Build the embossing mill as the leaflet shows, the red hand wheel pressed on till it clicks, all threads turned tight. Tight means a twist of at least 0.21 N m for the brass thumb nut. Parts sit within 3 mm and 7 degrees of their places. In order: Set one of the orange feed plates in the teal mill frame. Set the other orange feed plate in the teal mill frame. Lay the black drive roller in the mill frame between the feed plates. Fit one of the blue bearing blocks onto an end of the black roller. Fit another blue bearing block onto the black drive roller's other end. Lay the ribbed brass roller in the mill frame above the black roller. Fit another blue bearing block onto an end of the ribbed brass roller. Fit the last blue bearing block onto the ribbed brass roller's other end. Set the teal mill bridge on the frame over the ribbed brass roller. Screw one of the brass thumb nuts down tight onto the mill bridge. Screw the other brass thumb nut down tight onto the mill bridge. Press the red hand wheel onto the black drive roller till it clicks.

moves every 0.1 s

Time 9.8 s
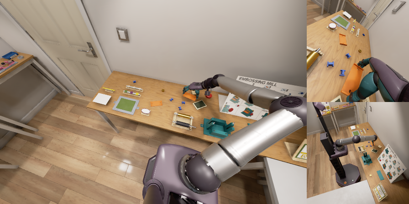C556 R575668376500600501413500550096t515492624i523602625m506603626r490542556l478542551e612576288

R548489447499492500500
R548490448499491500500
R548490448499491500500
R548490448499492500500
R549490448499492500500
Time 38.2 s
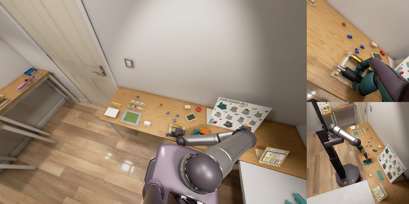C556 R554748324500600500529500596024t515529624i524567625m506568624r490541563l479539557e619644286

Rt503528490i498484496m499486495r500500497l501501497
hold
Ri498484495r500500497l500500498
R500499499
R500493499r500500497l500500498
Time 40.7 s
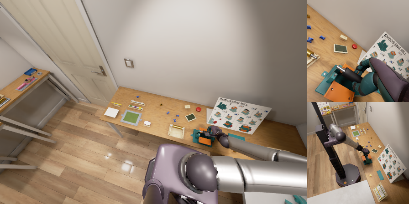C556 R615719316499600500529500596024t515528624i524566625m506567625r490543556l478542551e628594244

hold
hold
hold
hold
R498503500500499500500
R497508500501499501500
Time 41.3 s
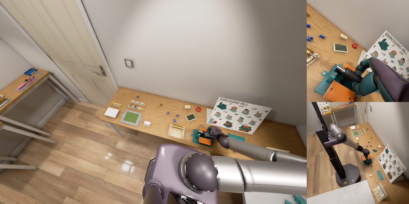C556 R615722317500600500528500596024t515528624i524566625m506567625r490543556l478542551e629596244

R497515500
R498520500
R498524500
R499525499
R499524499e503526497
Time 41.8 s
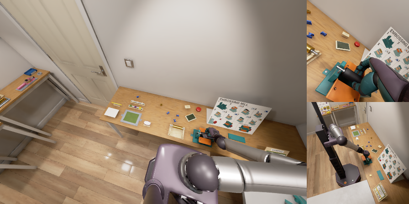C556 R615731317498600501528500596024t515528624i524566625m506567625r490543556l478542551e630605244

R499521500e502524497
R499514500500500500500
hold
hold
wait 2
Rt501515496i499492498m500494498
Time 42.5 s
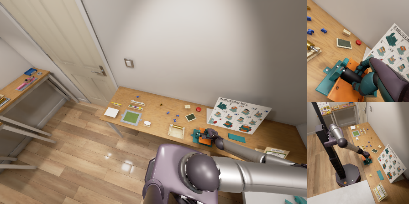C556 R615735317498600501528500596024t515528624i524566625m506567625r490543556l478542551e631611243

Rt500501500i500499500m500499500
Rt500498500i500502500m500502500
Rt500496500i500504500m500504500
Rt500493500i500507500m500507500r500499502l500499501
Rt500494500i500505500m500504500r500497503l501497503
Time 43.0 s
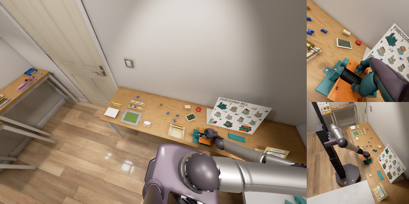C556 R615735317498600501528500596036t515522624i524572625m506572625r490542557l478541552e631611243

Rm500502500r500498506l501498505
Rt500499500r500499504
Rl500500502
Rr500500502l500501503
hold
Rr500500502l500500502
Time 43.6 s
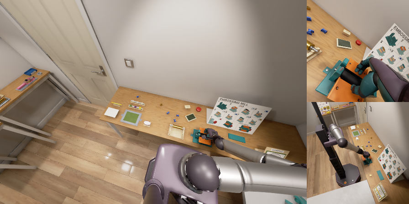C556 R615735317498600501528500596039t514520624i524573625m506573625r490540563l478540558e631611243

R499495499r500500502l500500501
R499487499r500500502
R499474499r500500502l501500501
R499461500
R492454505500499500500t501504500i500499500m500499500
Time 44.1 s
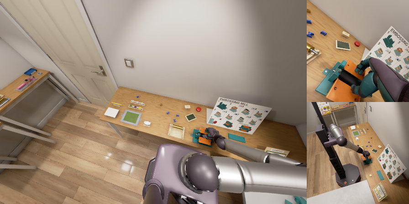C556 R615729317499600501528500596039t514520624i524573625m506573625r490540566l479539559e630605243

R479455514499497500500t501508499i499496500m500497500r500500498l500500498
R463467525498494500500t501503500i500498500m500499500r499500500l500499500e493465540
R450484535498492500500t500498500i500501500m500501500r500500501e494483557
R443500541498490500500i500502500l500500501e495500566
R439510543498489500500i500501500e492510574
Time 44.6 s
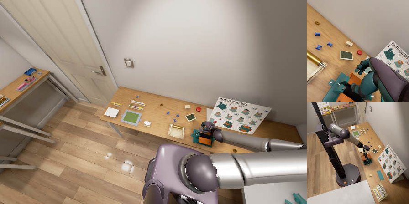C556 R604717325498600499522501598034t515523624i524572625m506572625r490540566l479539559e628593259

R438514543497489500500e487515576
R438516543497488500500e482516576
R438516543498488500500
R438517543498488500500
R439518542498488499500
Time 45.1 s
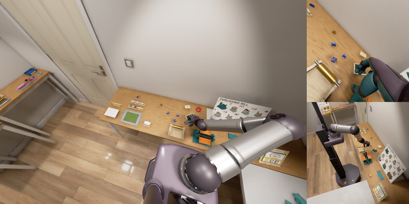C556 R578724343499600495505505600036t515521624i524572625m506573625r490540566l479539560e621599288

R439521541498488499500
R443528538498489499500e459525561
R450536533498490500500e463535550
R463540525499492500500e473539535
R477537515499494500500e483537523
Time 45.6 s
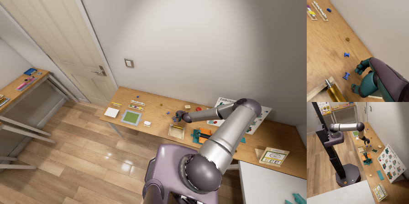C556 R559734357501600492491508599036t515521624i524572625m506573625r490540566l479539560e606609311

R489528507
R496516502
hold
hold
hold
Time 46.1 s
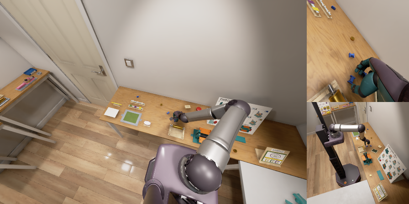C556 R554742360501600491487509599036t515521624i524572625m506573625r490540566l479539560e603615314

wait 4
R501500499
hold
hold
R501507499
R501516498500501500500
R500522498
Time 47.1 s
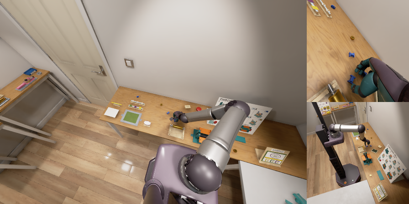C556 R555743360501600491487509599036t515521624i524572625m506573625r490540566l479539560e604617314

R500523498t500506500i500494500m500495500
R500517499t500502500i500499500m500499500
R500511499t500507499i500497499m500497499r500500499l500500499
Rt500504500i500495500m500496500r499500500l501500500
Ri500496500r499500500
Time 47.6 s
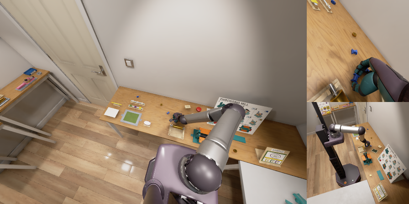C556 R555751360501600491488509599026t515528624i524568625m506568624r490540566l479539559e603623314

R500501499t500502501i500497501m500497501r500500501l500500501
R500500499t500498500i500501500m500496500
Rt500503499i500498499m500499499
Rt501511497i499495498m500497498r500500497l501500498
Rt501517495i499492498m500495498
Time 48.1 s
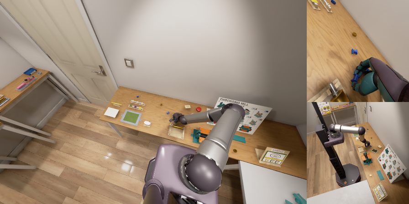C556 R555751360501600491488509599022t515528624i524565625m506566625r490540566l479539560e603624314

Rt501517495m500493498r500500497l501500497
R500495499t501515496i499492498r500500497l501500497
R500487499i499491498r500500497
R501475498500499500500r500500497l500500498
R503461496500496500500t502515496r500500497l500500498
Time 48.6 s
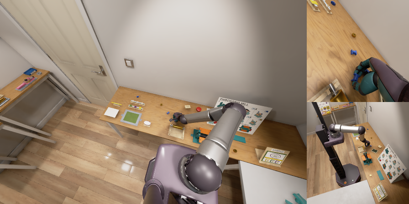C556 R555748359501600491488509599021t515530624i524565625m506566625r490540561l479539555e603621314

R511454491500490500500e513453487
R520454482500483500500r500501497l500501498e519452477
R528460474500478500500e527457466
R532468470500476500500
R534474469500475500500r500501499l500501498
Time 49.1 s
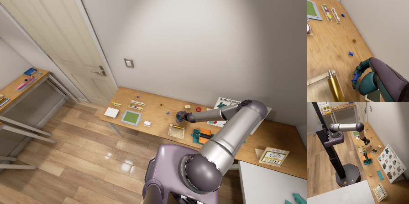C556 R561734354503600492471509595021t515530624i524565625m506566625r490541558l479540553e611604305

R533479470500475500500
R532482471500474500500
R531483472500474500500r499501499l500501500
R532483472499474500500
R531484472499475500500
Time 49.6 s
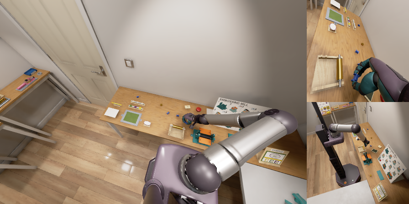C556 R574726343506600494440509579021t515530624i524565625m506566625r490542556l478542551e620597288

R532483472499475500500
R532483471500475500500
R533483470500475500500
R534483468500475500500
R537485467499475500500e506493468
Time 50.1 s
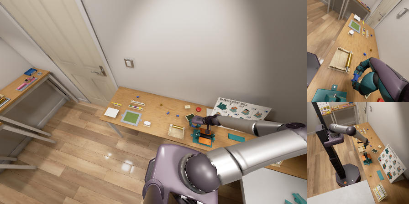C556 R586719333508600496416509554021t515530624i524565625m506566625r490542556l478542551e625594273

R539489465499476500500e505496471
R534498469499480500500
R523509478500486500500
R512514488
R503512495
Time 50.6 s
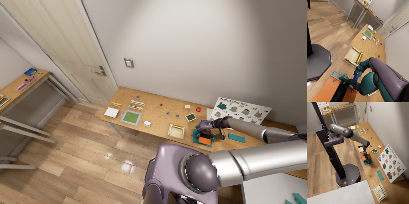C556 R600718321509600498404509528021t515530624i524565625m506566625r490542556l478542551e627595264

R501506498499499500500
hold
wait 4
R499499500
R498499500
hold
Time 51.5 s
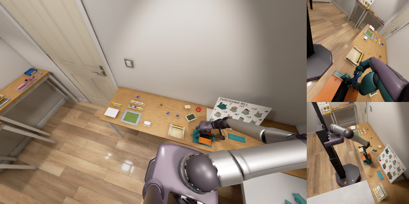C556 R600720321509600497404509527021t515530624i524565625m506566625r490542556l478542551e628596265

Rt503515496m499492497r500501499
hold
hold
R499502499501501501500
R499504499501501502500
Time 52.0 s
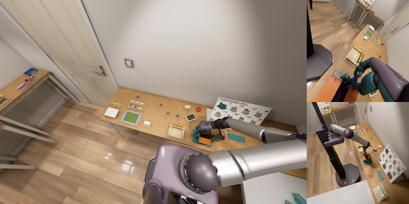C556 R600720321509600497404509527021t516529624i524565625m506565625r490543556l478542551e628596265

R499508499501502504500
R500512500501502504500
R499517500
R499522499
R499525499
